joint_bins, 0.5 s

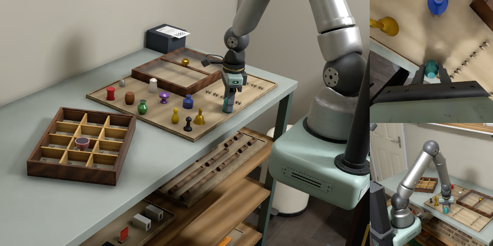R joints 24 32 13 131 -22 19 -32, 405 -80 29, 0 0 -100, 64 -77 0, 33. Torso joints 526. Camera -344 1392 834, 46 -75 -47, -83 -56 8

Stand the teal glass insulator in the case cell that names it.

135 112 140 129 137 144 122 0 128
